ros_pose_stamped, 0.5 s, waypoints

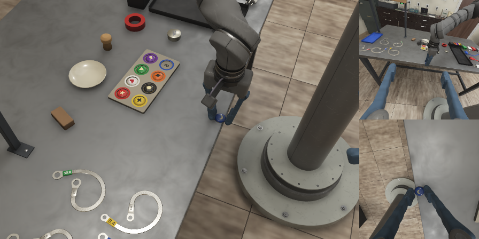R 482 -86 15, 0 0 -100, 50 -87 0, 26. L 430 184 232, 41 -79 -46, -88 -47 1, 124. Camera 920 270 776, -37 -44 -82, -77 63 1
right_pose: {position: {x: 0.4820, y: -0.0864, z: 0.0146}, orientation: {x: 0.966, y: 0.259, z: -0.001, w: 0.001}}
right_gripper: {position: 0.0262}
left_pose: {position: {x: 0.4296, y: 0.1840, z: 0.2322}, orientation: {x: 0.732, y: -0.440, z: 0.444, w: 0.271}}
left_gripper: {position: 0.1240}

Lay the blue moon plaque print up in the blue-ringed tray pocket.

right_pose: {position: {x: 0.4795, y: -0.0807, z: 0.0150}, orientation: {x: 0.968, y: 0.252, z: -0.001, w: 0.002}}
right_gripper: {position: 0.0260}
left_pose: {position: {x: 0.4297, y: 0.1840, z: 0.2322}, orientation: {x: 0.732, y: -0.440, z: 0.444, w: 0.271}}
